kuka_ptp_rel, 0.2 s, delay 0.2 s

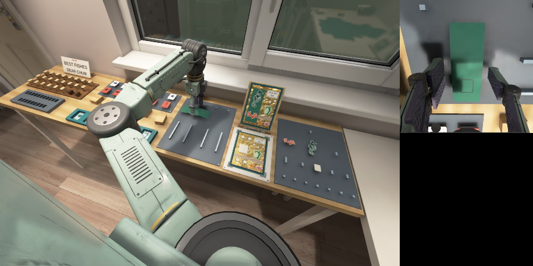R joints -73 91 84 81 -90 -96 73, 724 319 40, 0 0 -100, -99 -15 0, 62. Torso joints 575. Base. Camera 224 36 546, 56 30 -77, 46 -89 0

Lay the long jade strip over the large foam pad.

PTP_REL {A1 0.06, A2 -0.21, A3 0.11, A4 0.02, A5 0.19, A6 0.14, A7 -0.07}
